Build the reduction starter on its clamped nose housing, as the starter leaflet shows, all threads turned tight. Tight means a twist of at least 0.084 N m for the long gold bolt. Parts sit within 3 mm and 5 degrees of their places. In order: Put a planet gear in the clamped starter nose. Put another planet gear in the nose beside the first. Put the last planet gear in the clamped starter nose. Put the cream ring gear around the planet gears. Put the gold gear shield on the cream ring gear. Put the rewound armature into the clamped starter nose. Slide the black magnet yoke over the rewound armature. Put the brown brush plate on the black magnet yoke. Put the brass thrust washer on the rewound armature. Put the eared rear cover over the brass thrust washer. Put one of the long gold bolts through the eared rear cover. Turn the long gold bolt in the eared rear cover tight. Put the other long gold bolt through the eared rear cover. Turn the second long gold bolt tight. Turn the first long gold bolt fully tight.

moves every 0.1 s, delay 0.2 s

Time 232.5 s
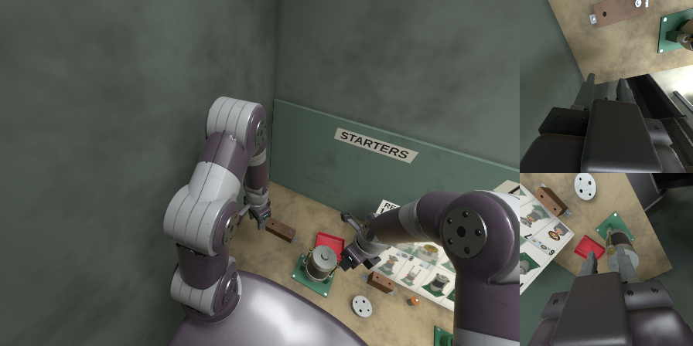C549 R569669306500600500416500446039e562550274 L497678348500600500558500419042e489555327

R511501493500481499500
R511501493500481499506
R511501493500482500500
R512502493500482500505
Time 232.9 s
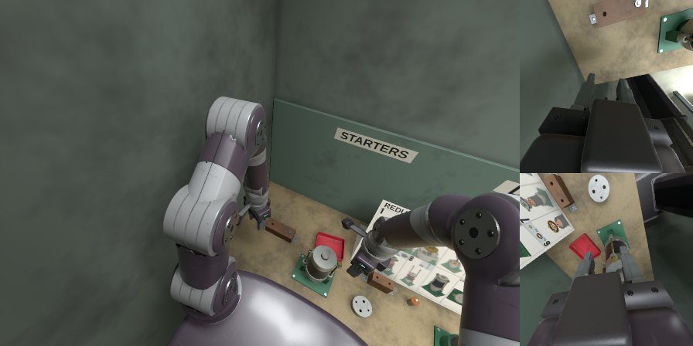C549 R573670304500600500433500425049e565550273 L497678348500600500558500419042e489555327

R512503492500481499500
R512503492500481499503
R512503492500482499500
R511503493500482500503
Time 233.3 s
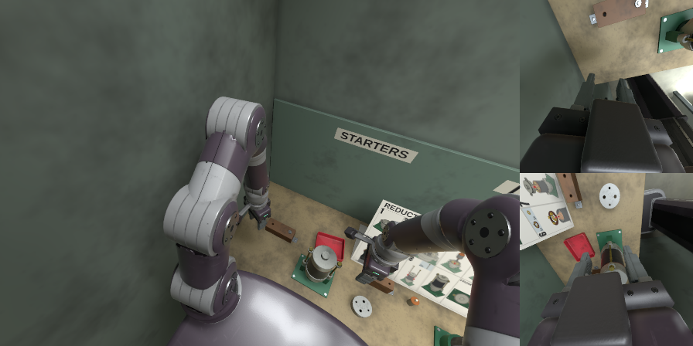C549 R578671301500600500456500410060e568551272 L497678348500600500558500419042e489555327

R511503493500481500500
R511502494500481499503
R511503494500482499500
R511503493500482499500
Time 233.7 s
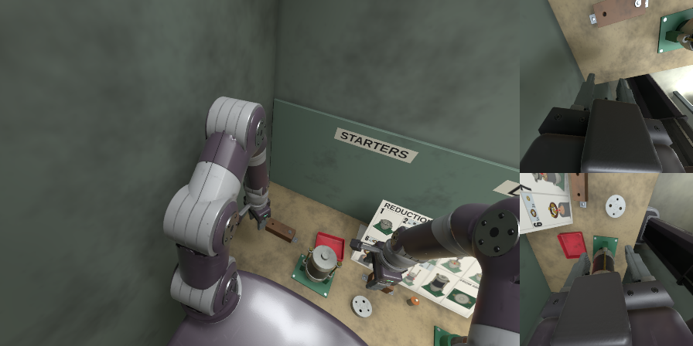C549 R583672299500600500481500402066e571551272 L497678348500600500558500419042e489555327

R511503493500481500500
R512504492499481500500
R513506492499482499500
R514506492500482499500
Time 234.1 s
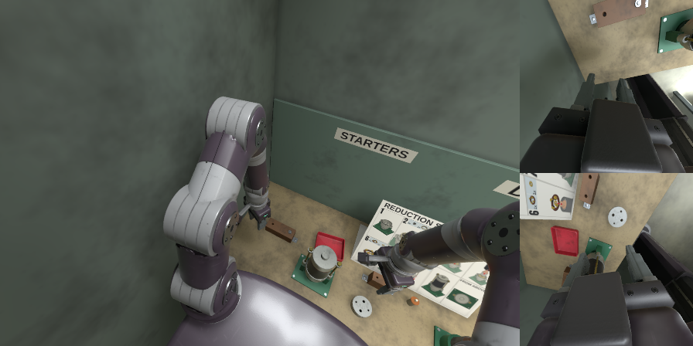C549 R588674296500600501508501400069e574552271 L497678348500600500558500419042e489555327

R512505493500481499500
R510505494500482499500
R509505494500482500500
R509504494500484500500
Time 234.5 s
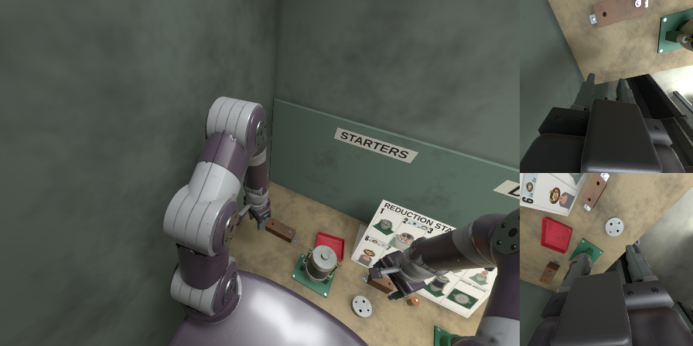C549 R593676293500600500534500406069e578554271 L497678348500600500558500419042e489555327

R507503495500487499500
R505502496500491499500
R503500498500495500500
R501499499
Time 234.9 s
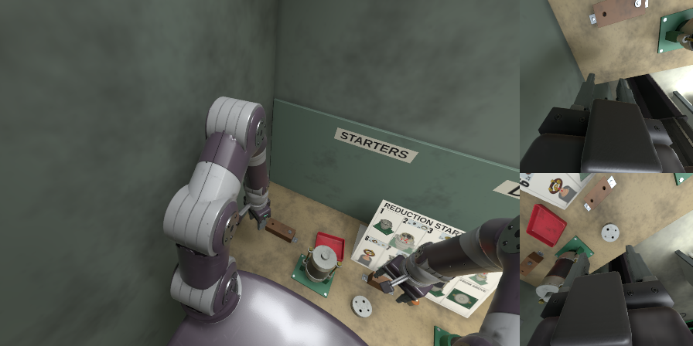C549 R596678292500600500555500416069e581556271 L497678348500600500558500419042e489555327

hold
hold
hold
hold
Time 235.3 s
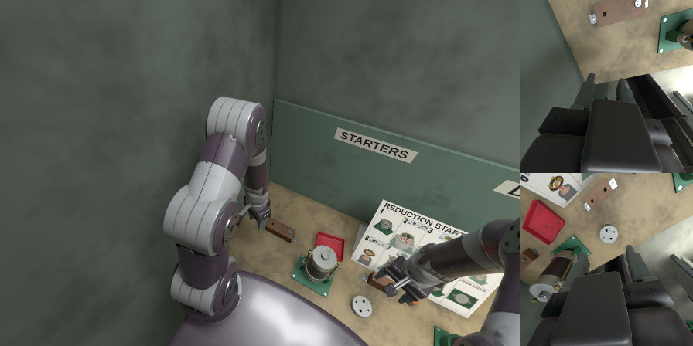C549 R597679291500600500559500419069e582556271 L497678348500600500558500419042e489555327

hold
hold
hold
hold
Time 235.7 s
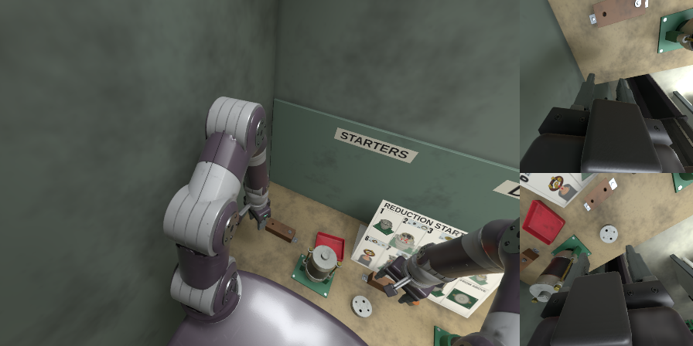C549 R597679291500600500558500419069e582556271 L497678348500600500558500419042e489555327

hold
hold
hold
hold
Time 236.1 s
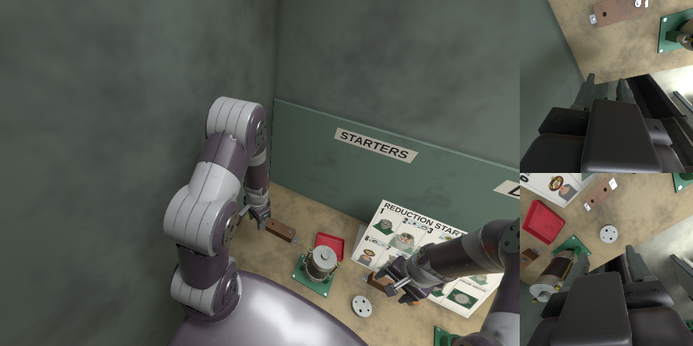C549 R597679291500600500558500419069e582556271 L497678348500600500558500419042e489555327

done
